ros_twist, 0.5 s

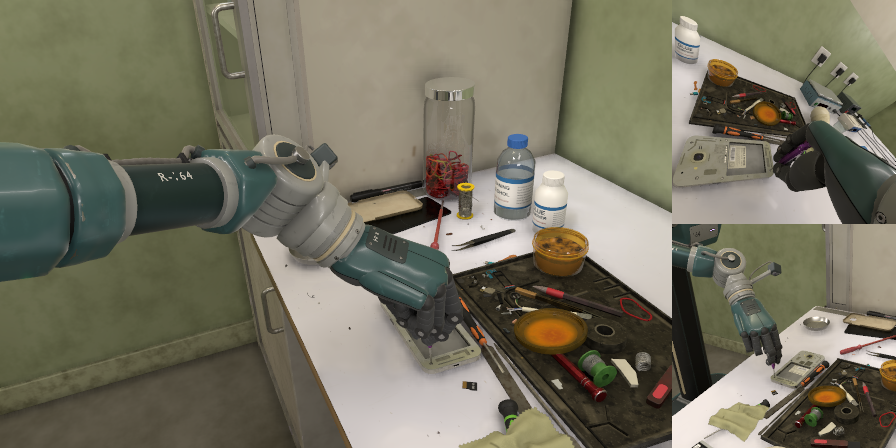R 610 -340 55, 16 -1 -99, 83 -53 15, 0, tips 18 42 124, 24 56 126, 6 52 124, -10 42 59, -22 40 53. Camera 398 -757 447, 26 83 -49, 94 -33 -8

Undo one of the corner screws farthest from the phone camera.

twist: {linear: {x: 0.000, y: 0.000, z: 0.000}, angular: {x: 0.00, y: 0.00, z: 0.00}}
gripper: {position: 0.025}
thumb: {thumb_x: -0.003, thumb_y: -0.038, thumb_z: 0.005}
index: {index_x: 0.004, index_y: 0.032, index_z: 0.003}
middle: {middle_x: -0.001, middle_y: 0.030, middle_z: 0.003}
ring: {ring_x: 0.001, ring_y: -0.004, ring_z: 0.012}
little: {little_x: 0.000, little_y: -0.001, little_z: 0.006}
